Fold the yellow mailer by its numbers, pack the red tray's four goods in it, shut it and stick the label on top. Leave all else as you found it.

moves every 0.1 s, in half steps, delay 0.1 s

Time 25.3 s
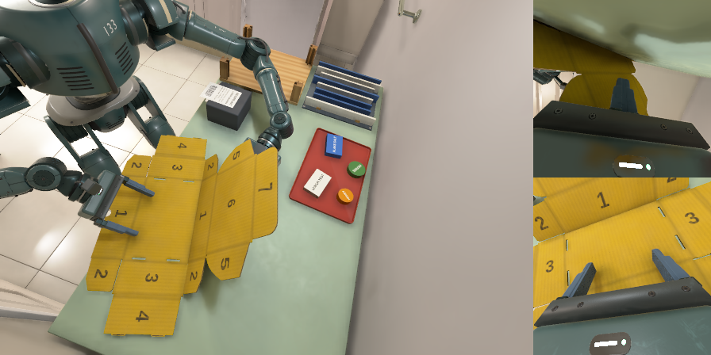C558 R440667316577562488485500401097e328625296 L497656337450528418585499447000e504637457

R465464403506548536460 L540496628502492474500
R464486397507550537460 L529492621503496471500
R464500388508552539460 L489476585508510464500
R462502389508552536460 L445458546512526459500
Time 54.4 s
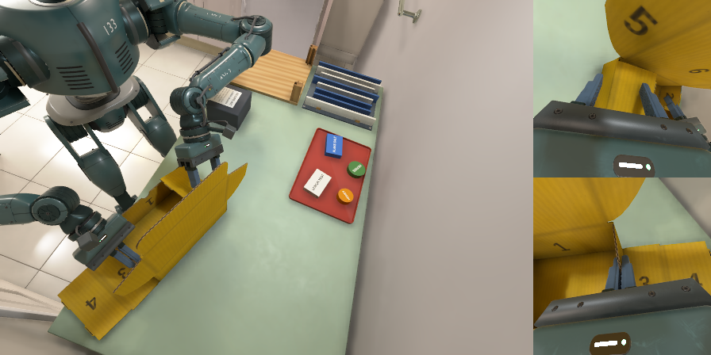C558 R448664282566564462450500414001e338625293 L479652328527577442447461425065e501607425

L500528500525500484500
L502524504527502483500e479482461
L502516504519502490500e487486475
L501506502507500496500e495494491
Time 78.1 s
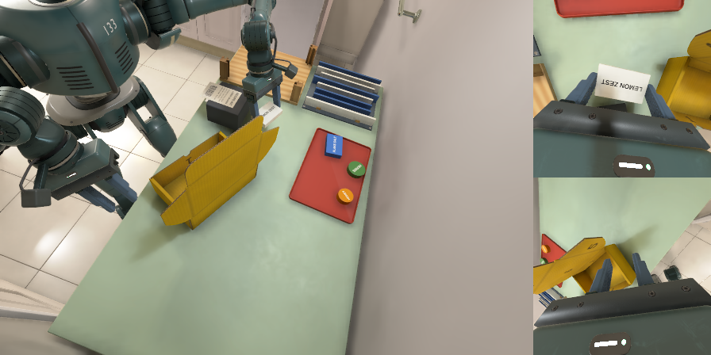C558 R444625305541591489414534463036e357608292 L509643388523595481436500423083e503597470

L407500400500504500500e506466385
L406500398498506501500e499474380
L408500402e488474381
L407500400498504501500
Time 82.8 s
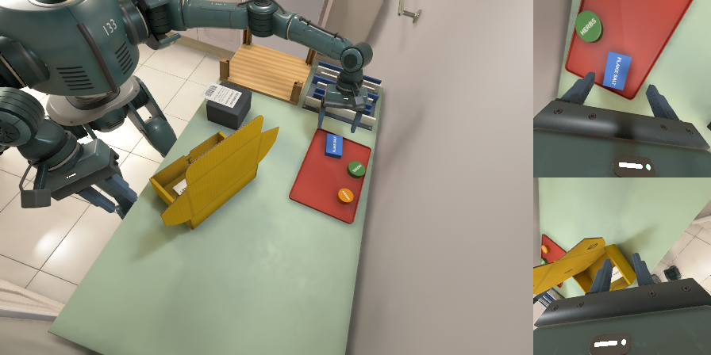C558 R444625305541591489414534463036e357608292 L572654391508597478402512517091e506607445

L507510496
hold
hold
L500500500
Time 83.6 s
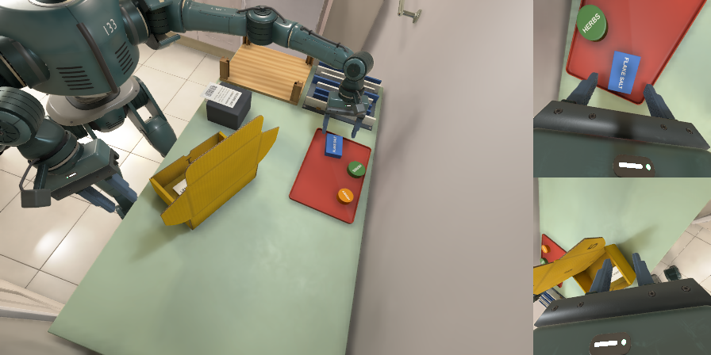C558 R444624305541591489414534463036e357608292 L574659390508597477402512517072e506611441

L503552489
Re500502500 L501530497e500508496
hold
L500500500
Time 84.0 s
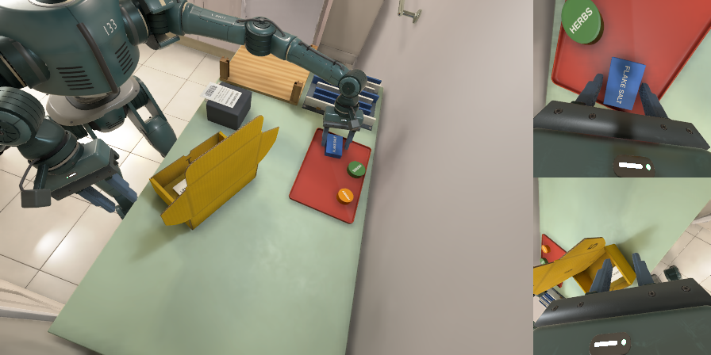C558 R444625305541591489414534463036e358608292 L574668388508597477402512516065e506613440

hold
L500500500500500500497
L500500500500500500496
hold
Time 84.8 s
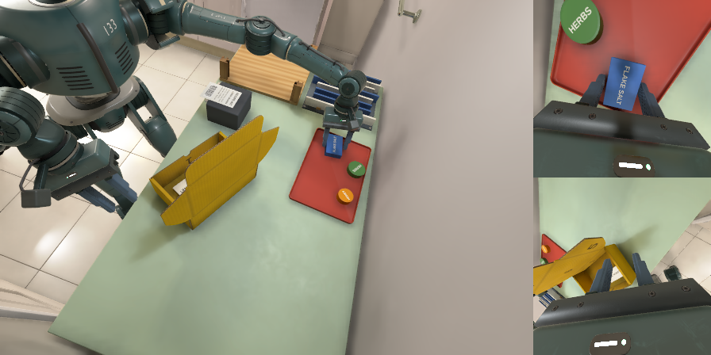C558 R444625305541591489414534463036e358608292 L574668388508597477402512516055e506613440

L500500500500500500497
hold
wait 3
L500444500500504500500
L496394500500506500500
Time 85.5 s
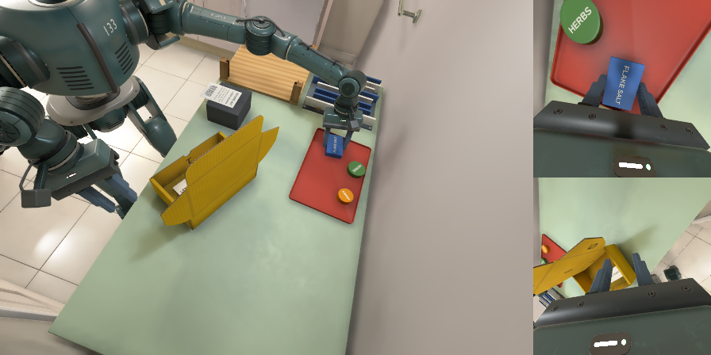C558 R444625305541591489414534463036e358608292 L574665388508597477402512517054e506612439

L474388503500510500500
L451428506501512502500
L440450512501514502500e503470580
L422466511501516502500e498478588
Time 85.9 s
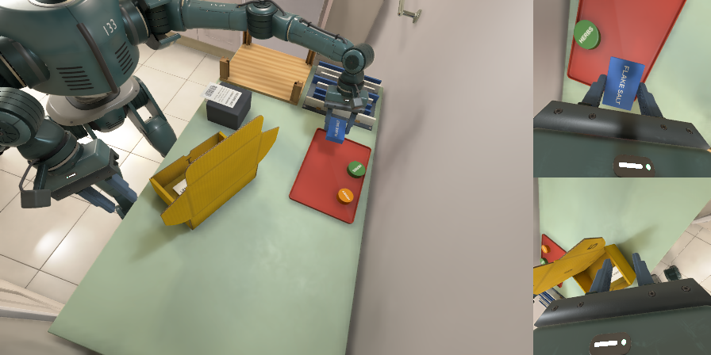C558 R444625305541591489414534463036e358608292 L566647389506597477404512525054e506603450

L398480514501518502500e495488596
L382490517502520504500e490498594
L372492520500522504500e486502587
L365494516500524504500e484502575
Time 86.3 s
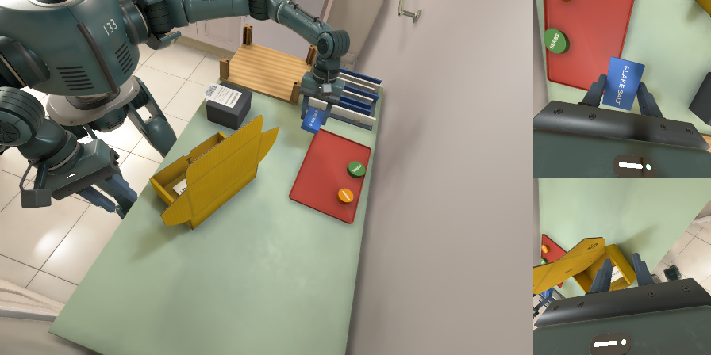C558 R444625305541591489414534463036e358608292 L543644392502597477408511538054e504602469

L360496515502524504500
L363498499502524504500
L371498468500524504500
L383498436500524504500
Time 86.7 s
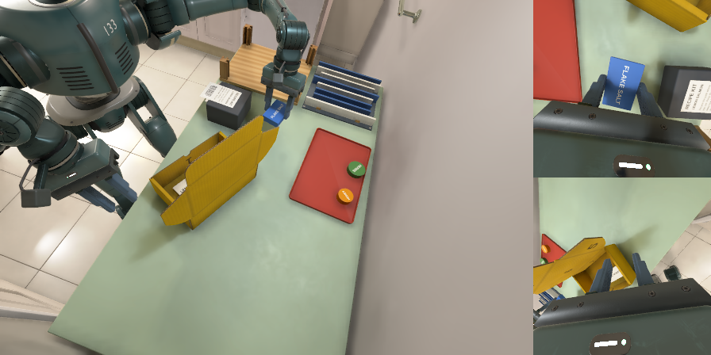C558 R444624305541591489414534463036e358608292 L515643392497598478416509553054e502602477

L392500411502524504500e516482425
L400500400502520504500e514474404
L403498398502516504500e509478395
L410512401499510503500e503486396
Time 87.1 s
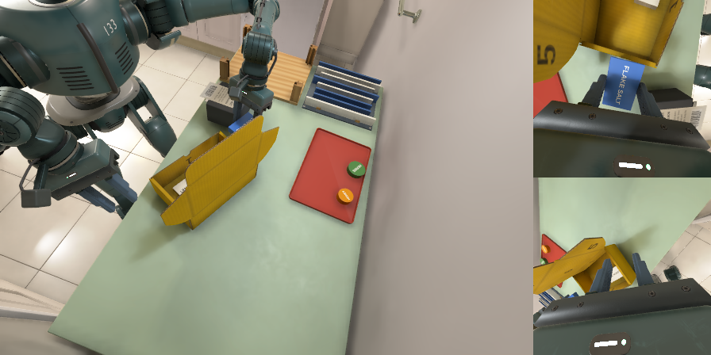C558 R444625305541591489414534463036e358608292 L494643372492598480425507565054e505598458

L421540413e499500410
L440574435498502501500e498520426
L468608467e503540460
L493612490
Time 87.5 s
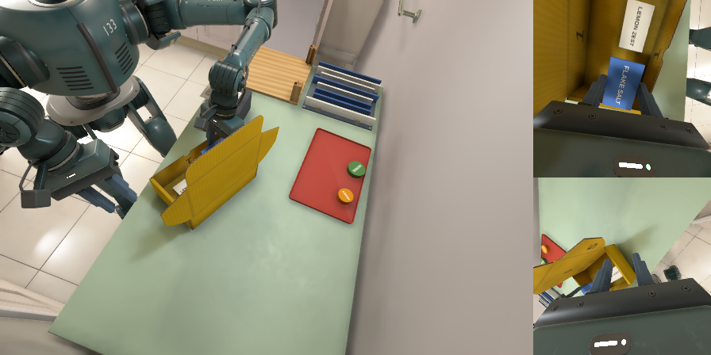C558 R444625305541591489414534463036e358608292 L481657359491598481426506567054e505601442

L501584502
L502546504
L501516502
hold
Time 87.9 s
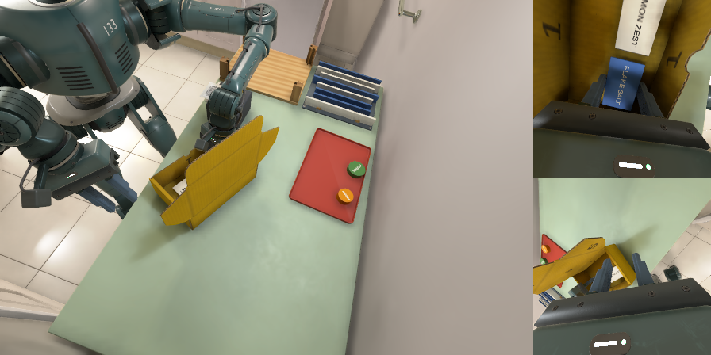C558 R444624305541591489414534463036e358608292 L481669359491597480426507567054e506606442

hold
hold
L502502499502500499508
hold
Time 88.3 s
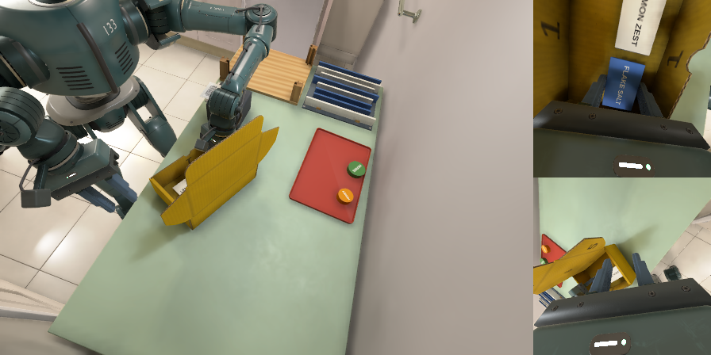C558 R444625305541591489414534463036e358608292 L481669359491598480426507567055e506607442

hold
hold
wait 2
L500444500500500500506
L505392504
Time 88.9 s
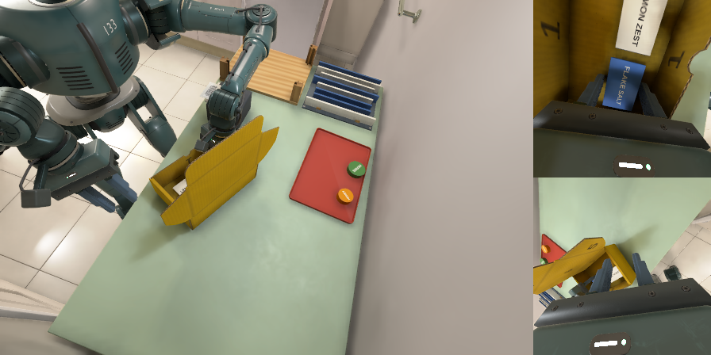C558 R444625305541591489414534463036e358608292 L481669359491598481426506567062e506605442

L521374523e495446532
L541396546498498501500e497458556
L566434571494486501500e500484593
L584472591491470500500e499510619
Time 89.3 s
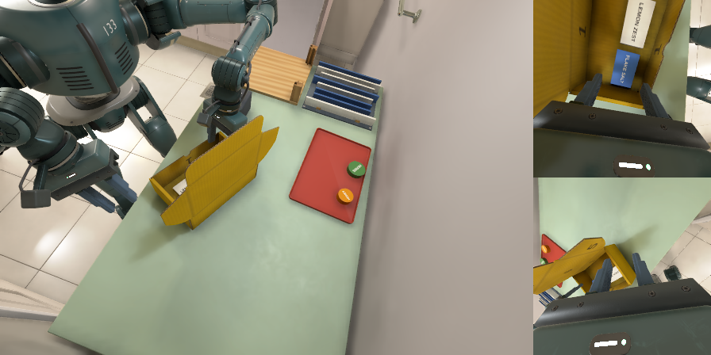C558 R444625305541591489414534463036e358608292 L487645365491597479425508566068e505597454

L594496602487454500500e489524635
L596500601481444499500
L600502591478440498500
L606502579478438498500
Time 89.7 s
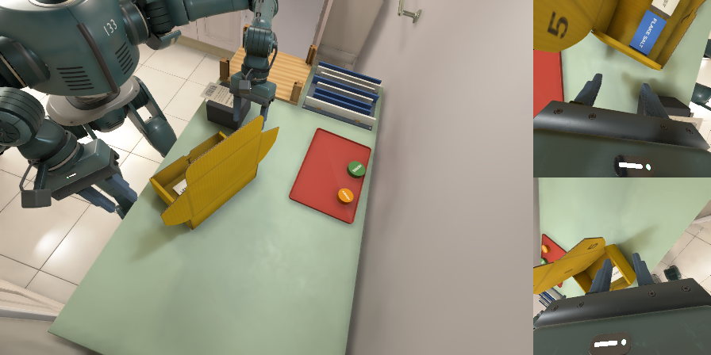C558 R444625305541591489414534463036e358608292 L506643385501594466408514536068e501604481

L620504549481438499500
L630504518481438499500
L632504487481440499500e508498485
L633504469478438498500e517492461
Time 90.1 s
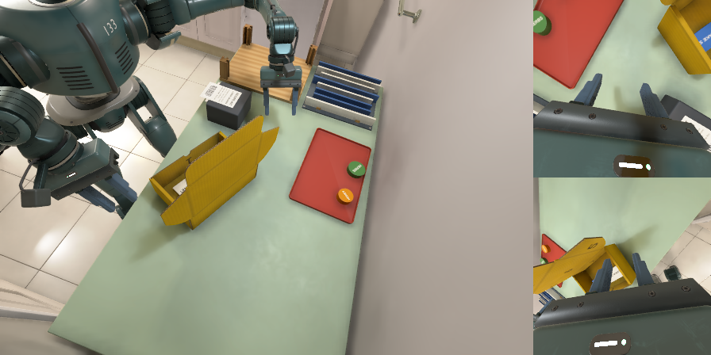C558 R444625305541591489414534463036e358608292 L532644394518588457402515490068e499607487

L628504451480440497500e523490442
L626506438480438497500
L620506432480438497500
L618506429478438496500
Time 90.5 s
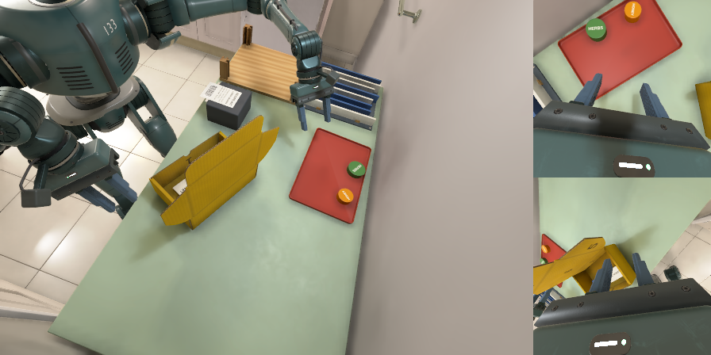C558 R444625305541591489414534463036e358608292 L558645384538582457416511447068e504605472

L618506429478438496500
L610512431480442497500e507504371
L570534453485458497500
L527554479491476496500
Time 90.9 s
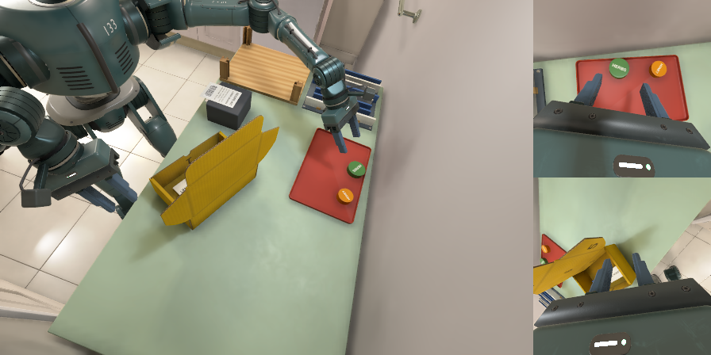C558 R444625305541591489414534463036e358608292 L582647370555576465445502417068e507607449

L504550495496488497500
L500528496
hold
L498502496
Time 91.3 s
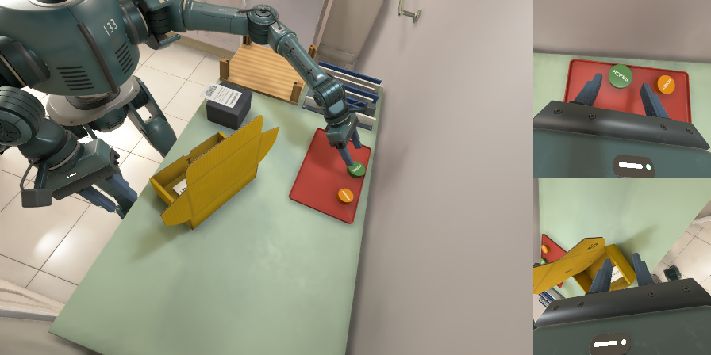C558 R444625305541591489414534463036e358608292 L583656369559574468452500412068e507610448

hold
hold
L517522493503500505500
L535544485506500511500
L538558482506502511500
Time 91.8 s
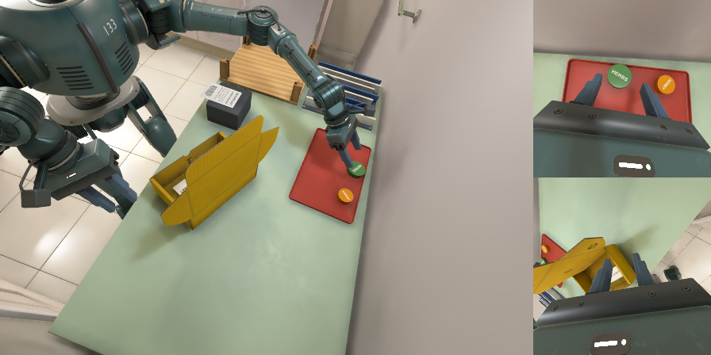C558 R444624305541591489414534463036e357608292 L585658368557576468452500412068e506613440

L523552488503502505500
L511542496501500502500
L504522500
hold
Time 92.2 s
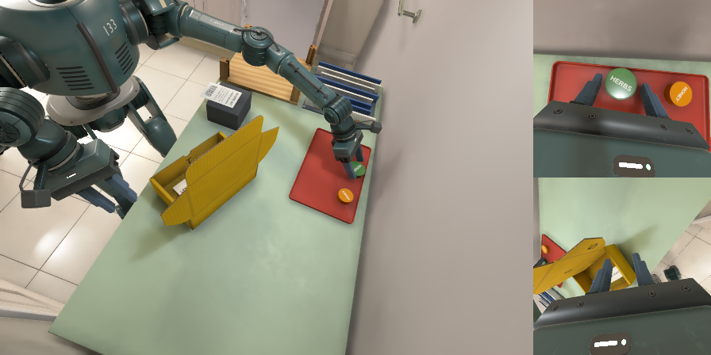C558 R444625305541591489414534463036e358608292 L590668366554579470451500413068e504618431

hold
L501500502500500500497
L500500500500500500496
L500500500
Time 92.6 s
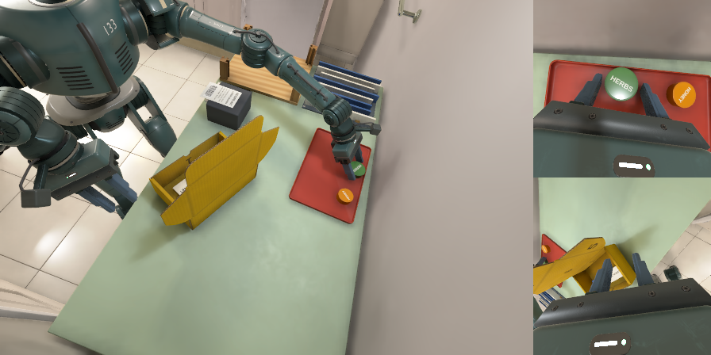C558 R444625305541591489414534463036e358608292 L590668366554579470451500413064e504618431

L500500500500500500497
hold
L500500500500500500497
hold
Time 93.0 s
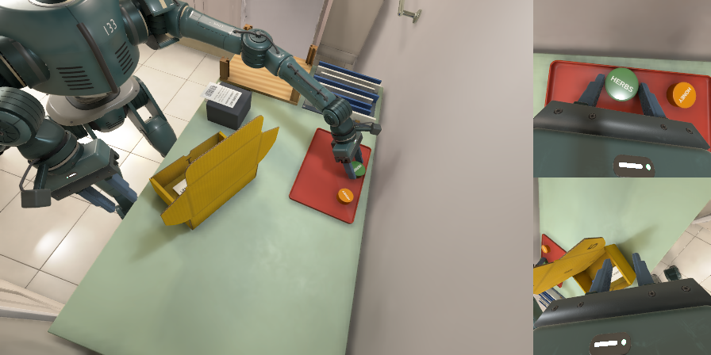C558 R444625305541591489414534463036e358608292 L590668366554579470451500413058e504618431

L500500500500500500497
hold
L500500500500500500497
hold
hold
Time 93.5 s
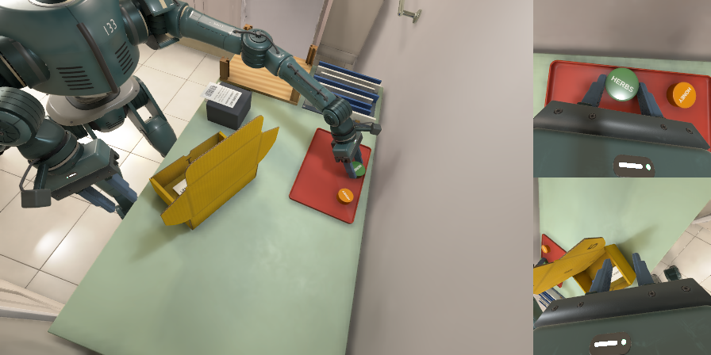C558 R444625305541591489414534463036e358608292 L590668366554579470451500413054e504618431

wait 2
L500444500
L495394503
L475386513501502502500e511436549
L451426527502504504500e513446579
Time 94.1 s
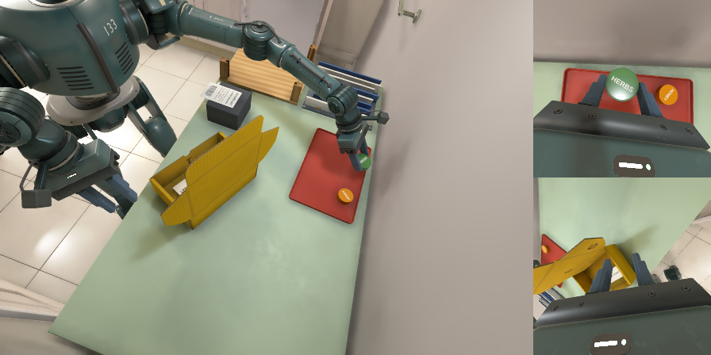C558 R444625305541591489414534463036e358608292 L588652367554579469451500413054e505610436

L436452537502504504500
L416472546502504504500
L399486553502506504500
L388494561503506505500
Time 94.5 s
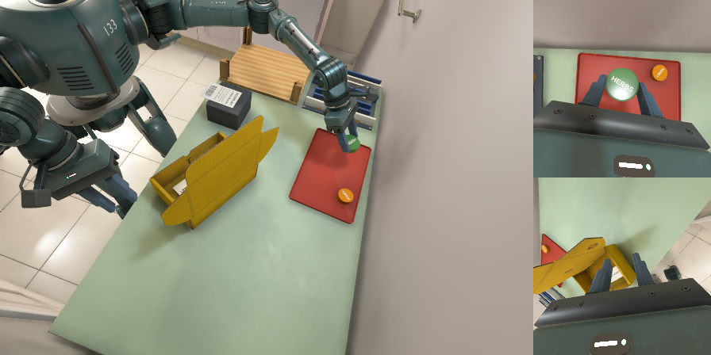C558 R444625305541591489414534463036e358608292 L571645376551580469448500415054e506604458

L380496565503506505500e483494607
L377496562503506505500e477494599
L375496559503506505500
L372498549503506505500
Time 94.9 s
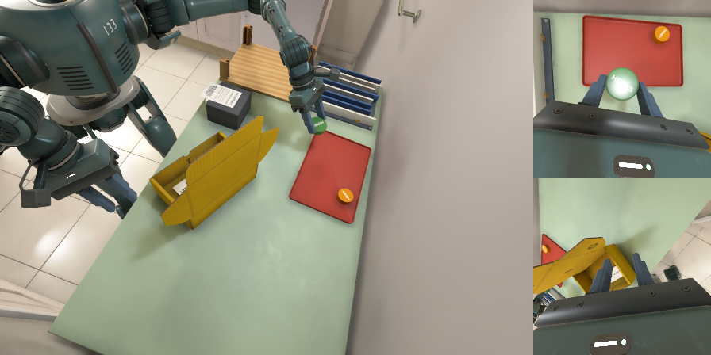C558 R444625305541591489414534463036e358608292 L546644389547582468444500417054e502604479

L368498533503506505500
L364498510504506507500
L371498484504506507500
L387500443503506505500e520470437
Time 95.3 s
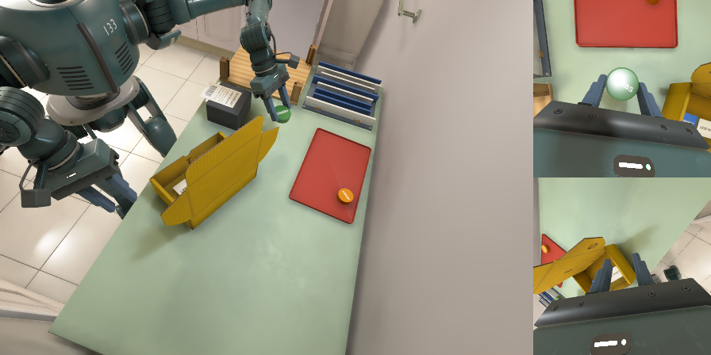C558 R444625305541591489414534463036e358608292 L519643392543584468441500419054e500604485

L406500407503506505500e529458393
L422500385505506504500e528462367
L428500380503508505500e516468362
L430500379503506505500e502472358
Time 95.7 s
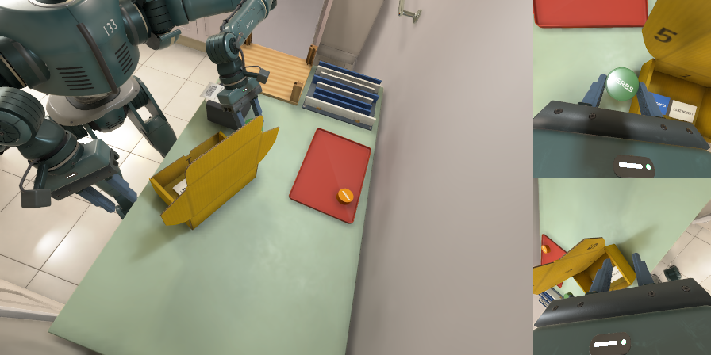C558 R444625305541591489414534463036e358608292 L502643371540586469437500422054e505596460

L430500379502506504500e490478360
L427500378e477484362
L431502381e467492368
L434522388e460504376
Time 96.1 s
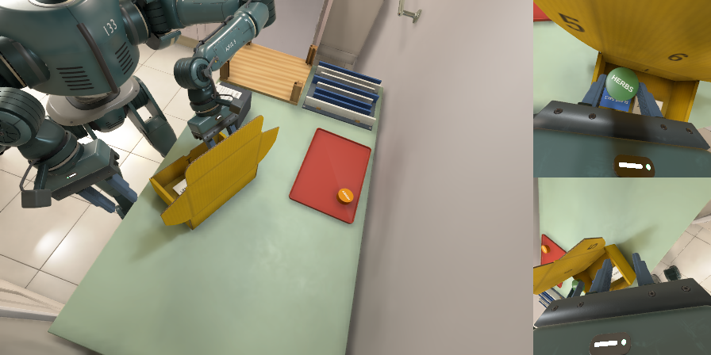C558 R444625305541591489414534463036e358608292 L487644346537587469436500423054e500592431

L442550402e461520394
L464588438e474540427
L486614474
L500602496
